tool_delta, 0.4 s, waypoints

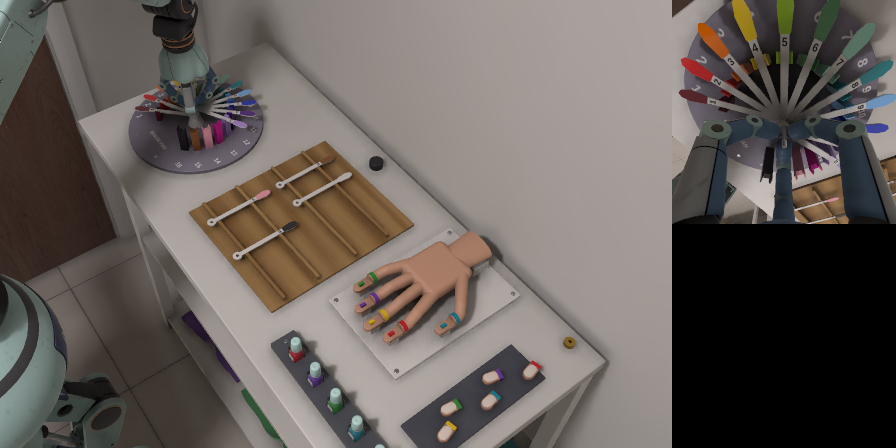R -277 976 1107, 2 100 0, 93 -2 -35, 12, tips 0 -14 133, 12 7 133, -12 6 133. Base. Camera 1829, 0 77 64, 100 0 0

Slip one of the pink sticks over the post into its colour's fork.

R482537462501500500510t500495500i504502500m496503500 B500500500
